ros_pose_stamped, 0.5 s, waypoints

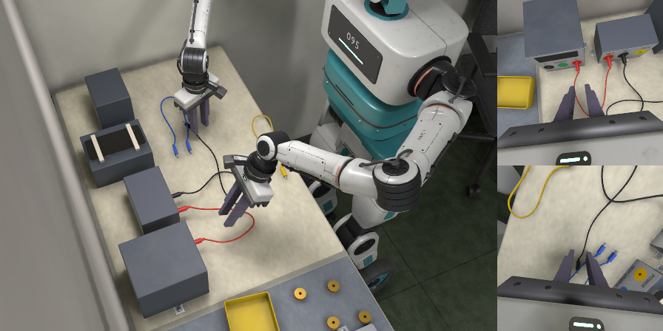R 459 -225 50, 0 0 -100, 96 29 0, 30. L 547 119 112, 44 -4 -90, -9 -100 0, 25. Base. Camera 874 779 1354, -29 -50 -81, -88 48 2
right_pose: {position: {x: 0.4593, y: -0.2249, z: 0.0501}, orientation: {x: -0.594, y: -0.804, z: 0.002, w: 0.001}}
right_gripper: {position: 0.0297}
left_pose: {position: {x: 0.5470, y: 0.1190, z: 0.1117}, orientation: {x: 0.973, y: -0.045, z: 0.226, w: 0.011}}
left_gripper: {position: 0.0249}
base: {forward: 0.0000, left: 0.0000, turn_left: 0.000}

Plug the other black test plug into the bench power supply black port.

right_pose: {position: {x: 0.4615, y: -0.2347, z: 0.0172}, orientation: {x: -0.568, y: -0.823, z: 0.000, w: 0.000}}
left_pose: {position: {x: 0.5471, y: 0.1190, z: 0.1118}, orientation: {x: 0.973, y: -0.047, z: 0.225, w: 0.013}}
